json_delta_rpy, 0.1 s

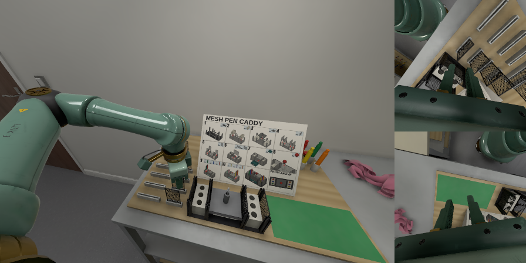R 434 -327 280, -1 0 -100, -58 81 0, 29. L 378 202 158, 0 0 -100, 76 65 0, 23. Base. Camera 150 35 547, 76 33 -56, 39 -92 0

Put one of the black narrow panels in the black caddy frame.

{"left": {"position": {"x": -1.5, "y": 2.3, "z": -0.8}, "rotation": {"roll": -0.1, "pitch": 0.5, "yaw": -4.1}}}
